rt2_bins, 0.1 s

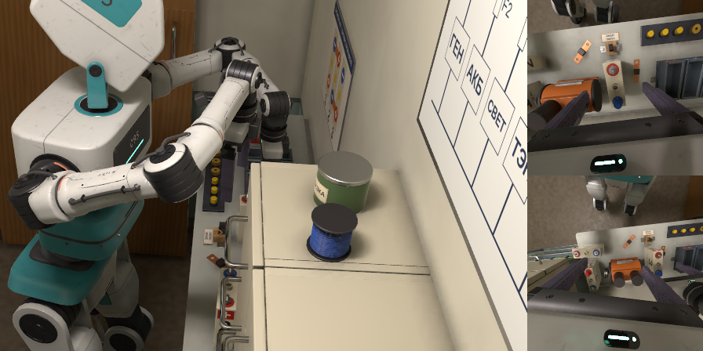R 370 40 355, 0 0 -100, 0 100 0, 128. L 410 255 182, 0 0 -100, -29 96 0, 128. Base. Camera 626 -1148 1253, -13 80 -59, 97 22 9

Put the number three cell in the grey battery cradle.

0 128 128 128 128 128 128 0 128 128 115 128 128 128 80 128 128 128
